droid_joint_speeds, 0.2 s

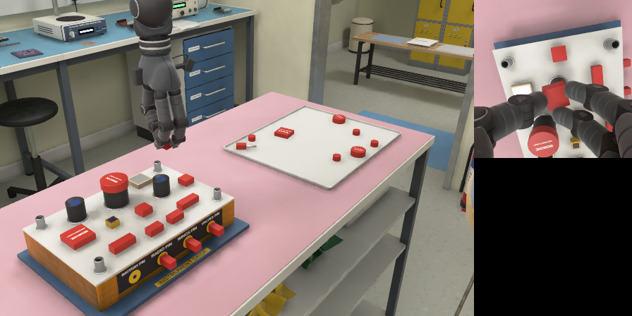R joints 96 19 -110 93 -71 6 1, 775 -7 200, -2 1 -100, -96 28 2, 11, tips 0 -18 175, 15 21 178, -15 10 176. Torso joints 902. Base. Camera 108 608 616, 54 -70 -46, -79 -61 0

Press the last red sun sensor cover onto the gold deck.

[-0.08, -0.43, 0.00, -0.22, 0.06, -0.02, -0.08, 1.00, 0.000, 0.000, 0.000, 0.000, 0.000, 0.000, 0.000, 0.004, 0.005, 0.028, 0.000, 0.000, 0.00]
